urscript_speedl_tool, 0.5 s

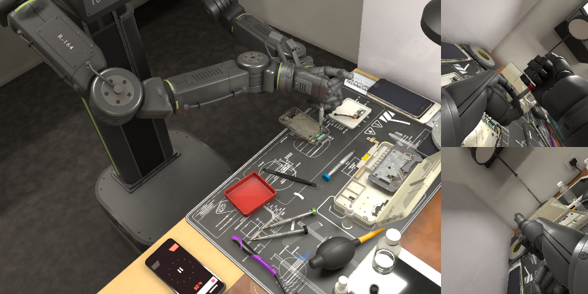R 199 601 702, 94 4 35, 35 1 -94, 0, tips 45 84 65, 19 39 47, 4 37 44, -10 35 39, -24 37 53. L 143 678 676, -26 0 -96, -96 0 26, 0, tips 15 -29 90, 16 -45 91, 6 -38 53, -9 -35 48, -18 -36 43. Base. Camera 763, -8 75 66, 99 11 0

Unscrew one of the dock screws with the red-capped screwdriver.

speedl(in_tool([0.000, 0.000, 0.000, 0.00, 0.00, 0.00]), a=5) # right
rq_move(255) # right
set_thumb([0.000, 0.000, 0.000]) # right
set_index([0.000, 0.000, 0.000]) # right
set_middle([0.000, 0.000, 0.000]) # right
set_ring([0.000, 0.000, 0.000]) # right
set_little([0.000, 0.000, 0.000]) # right
speedl(in_tool([0.000, -0.004, -0.003, 0.57, -0.01, 0.00]), a=5) # left
rq_move(255) # left
set_thumb([0.000, 0.000, 0.000]) # left
set_index([0.000, 0.000, 0.000]) # left
set_middle([0.000, 0.000, 0.000]) # left
set_ring([0.000, 0.000, 0.000]) # left
set_little([0.000, 0.000, 0.000]) # left
set_base([0.000, 0.000, 0.000])
